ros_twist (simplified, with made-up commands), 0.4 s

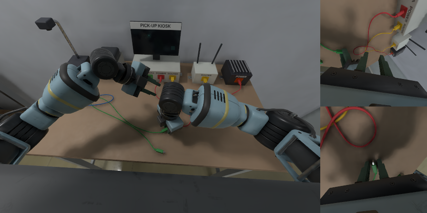R 424 -17 17, 0 1 -100, -86 -51 0, 23. L 534 44 140, 23 -66 -71, 72 -38 58, 32. Base. Head 3 55. Camera 187 4 516, 57 3 -82, 5 -100 0

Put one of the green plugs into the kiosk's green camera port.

right_twist: {linear: {x: -0.001, y: 0.000, z: -0.003}, angular: {x: 0.00, y: 0.00, z: 0.00}}
right_gripper: {position: 0.000}
left_twist: {linear: {x: 0.000, y: 0.000, z: 0.000}, angular: {x: 0.00, y: 0.00, z: 0.00}}
left_gripper: {position: 0.032}
cmd_vel: {linear: {x: 0.000, y: 0.000}, angular: {z: 0.000}}
head: {pan: 0.00, tilt: 0.00}
